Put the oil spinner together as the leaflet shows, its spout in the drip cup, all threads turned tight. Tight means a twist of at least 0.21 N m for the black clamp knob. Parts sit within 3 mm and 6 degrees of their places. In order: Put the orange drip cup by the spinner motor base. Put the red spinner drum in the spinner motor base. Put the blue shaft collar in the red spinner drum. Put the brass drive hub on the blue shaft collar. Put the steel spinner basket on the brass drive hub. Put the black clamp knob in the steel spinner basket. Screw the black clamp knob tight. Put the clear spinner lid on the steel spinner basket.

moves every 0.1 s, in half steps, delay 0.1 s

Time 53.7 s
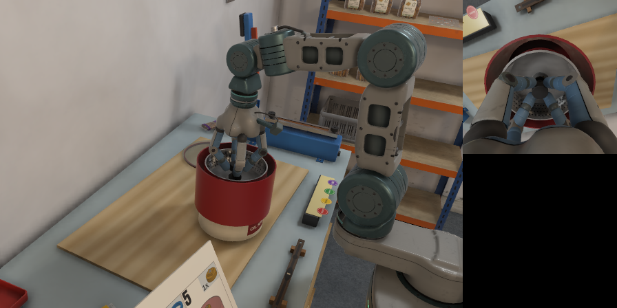C529 R514628468500600500400500505026t500478657i523500657m500523657r477500657e572545429

R500504500500616500500
R500502500500614500500
R500502500500614500500
R500502500500616500500
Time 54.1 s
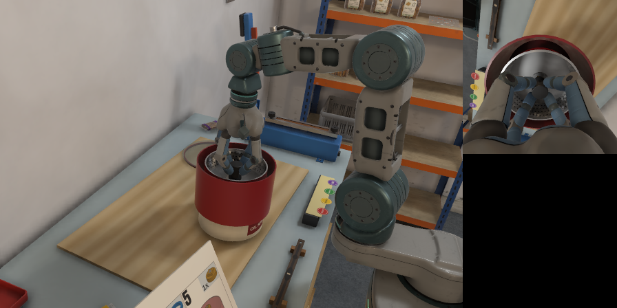C529 R514628468500600500436500577026t500478657i523500657m500523657r477500657e570545426

R500502500500616500500
R500502500500616500500
R500502500500616500500
R500502500500616500500
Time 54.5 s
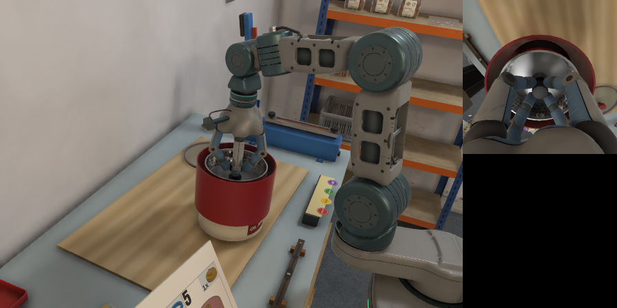C529 R514628468500600500515500599026t500478657i523500657m500523657r477500657e567546423

R501502499501614501500
R501502499501614501500
R500502500500616500500
R500502500500616500500
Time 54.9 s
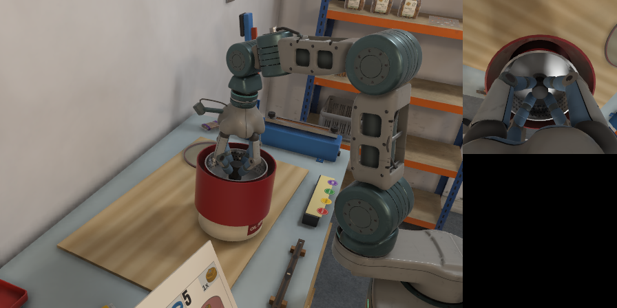C529 R514628468500600500583500556026t500478657i523500657m500523657r478500657e566546420

R501502499500616500500
R501502499500608500500
R500502500500570500500
hold
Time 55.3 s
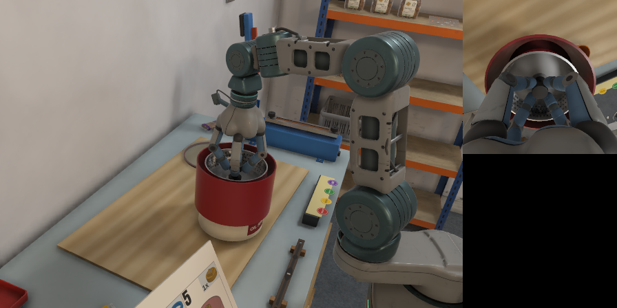C529 R514628468500600500598500481026t500478657i523500657m500523657r478500657e564547419

R501502499500504500500i488499494m499489495r512499495
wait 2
R501500499500498500500t500503499i494500498m500494498r506500498
R501500499500488500500t500501500i500500501m500501500r500500499
R500500500500450500500t500498500i502500500m500502500r498500500
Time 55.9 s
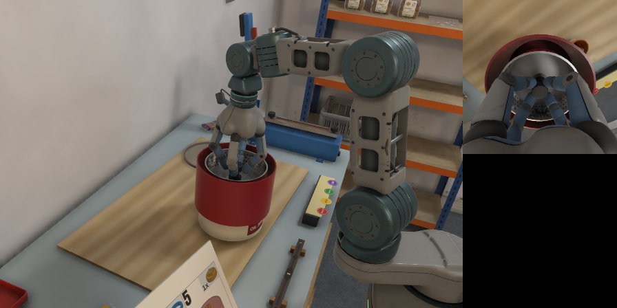C529 R514628468500600500597500476027t500477657i523500657m500523657r477500657e564547418

R500500500500410500500t500497500i502500500m500503500r497500500
R501502501500388500500r498500500
R500502500500384500500t500499500m500501500
R500502500500384500500i501500500
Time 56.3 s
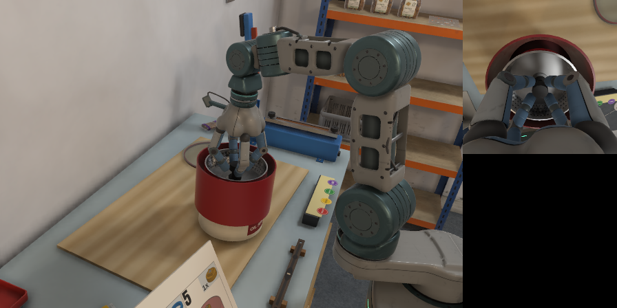C529 R514628468500600500595500530032t500474657i526500658m500526657r475500657e565546420

R500502500500384500500t500499500m500501500r499500500
R500502500500384500500i501500500
R500502500500384500500i501500500r499500500
R500502500500386500500
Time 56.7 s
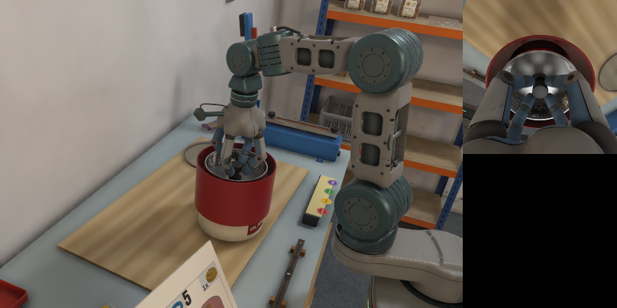C529 R514627468500600500541500591034t500473657i526500658m500527657r474500657e567546422

R500502500500386500500
R500502500500384500500r499500500
R500502500501384499500
R501502501501384499500
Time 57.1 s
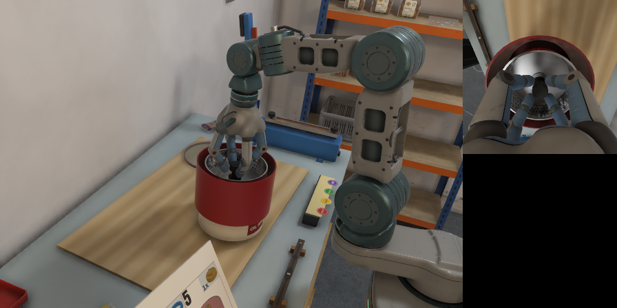C529 R514627467500600500460500592035t500473657i527500658m500527657r473500657e569545424

R501502501499386499500
R500502500499386499500
R500502500500384500500e507500510
R500502500500384500500
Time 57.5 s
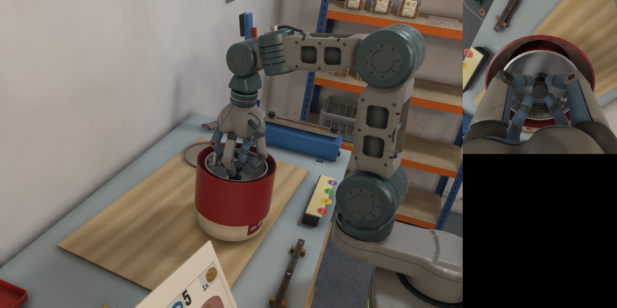C529 R514627468500600500405500532035t500473657i527500658m500527657r472500657e571545428

R499502499500384500500
R500504500500386500500
R500504500500386500500
R500502500500384500500
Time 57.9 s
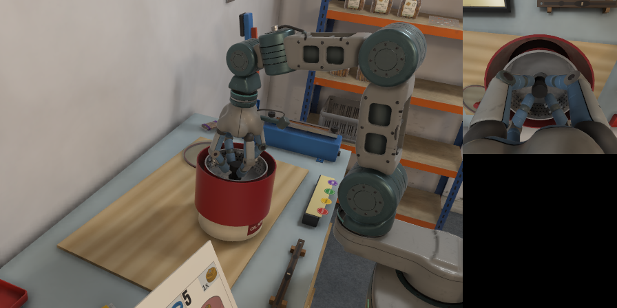C529 R514628468500600500413500451035t500473657i527500658m500527657r472500657e573545431

R500502500500384500500
R501502501500384500500
R500502500500384500500
R500502500500386500500
